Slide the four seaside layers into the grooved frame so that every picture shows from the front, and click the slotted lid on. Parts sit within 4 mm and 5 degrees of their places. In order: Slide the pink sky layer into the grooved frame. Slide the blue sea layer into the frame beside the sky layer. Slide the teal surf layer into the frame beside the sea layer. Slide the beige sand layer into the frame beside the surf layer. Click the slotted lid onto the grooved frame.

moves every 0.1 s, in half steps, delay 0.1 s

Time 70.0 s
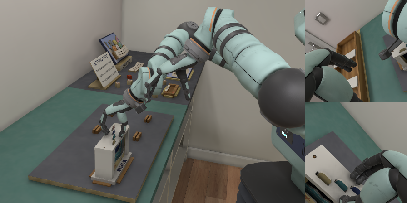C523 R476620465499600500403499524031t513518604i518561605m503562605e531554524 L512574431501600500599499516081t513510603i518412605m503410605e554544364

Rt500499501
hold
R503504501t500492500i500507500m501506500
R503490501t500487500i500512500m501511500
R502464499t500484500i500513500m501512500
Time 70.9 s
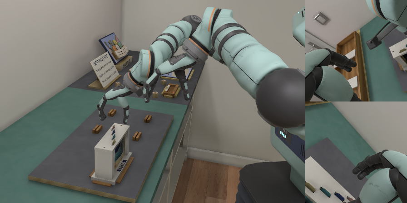C523 R476605466500600500403500524054t513506604i518573605m504573605e534549525 L512574431501600500599499516081t513510603i518412605m503410605e554544364

R511420543
R514440550
R514462544
R508478529
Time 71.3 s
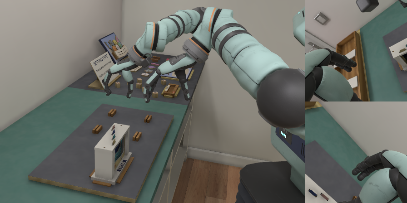C523 R478590475500600499403500524050t513508604i518571605m503571605e541543532 L512574431501600500599499516081t513510603i518412605m503410605e554544364

R506490511
R504496499
hold
hold
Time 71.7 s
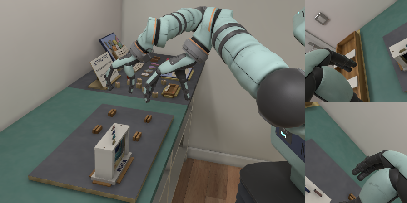C523 R479588477500600500403500524050t513508604i518571605m503571605e543542535 L512574431501600500599499516081t513510603i518412605m503410605e554544364

hold
hold
hold
hold
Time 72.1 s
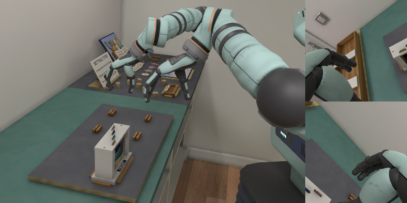C523 R479588477500600500403500524050t513508604i518571605m503571605e543542535 L512574432501600500599499516081t513510603i518412605m503410605e554544364

hold
hold
hold
hold
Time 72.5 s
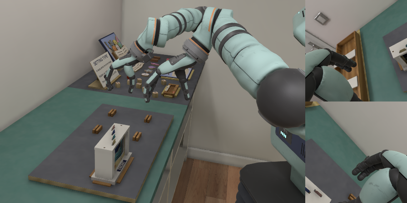C523 R479588477500600500403500524050t513508604i518571605m503571605e543542535 L512574431501600500599499516081t513510603i518412605m503410605e554544364

done
